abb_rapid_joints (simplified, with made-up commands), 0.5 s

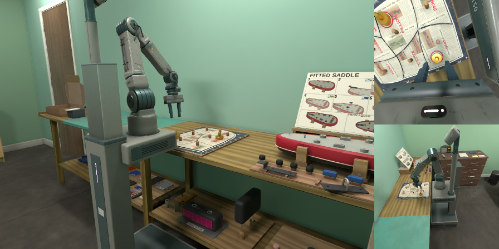R joints -80 22 -72 139 17 40 104, 343 45 156, -7 -19 -98, -95 31 0, 42. Torso joints 554. Base. Camera -701 -966 421, 73 65 -22, 66 -75 -3
MoveAbsJ [-80.3,22.0,-71.9,139.4,16.5,40.4,103.5], v10, fine, tool0;
g_MoveTo 42.0;
Set_torso [554.2];
Set_base [0.0,0.0,0.0];

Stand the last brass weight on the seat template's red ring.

MoveAbsJ [-85.5,20.8,-77.4,138.5,14.3,43.4,105.1], v50, fine, tool0;
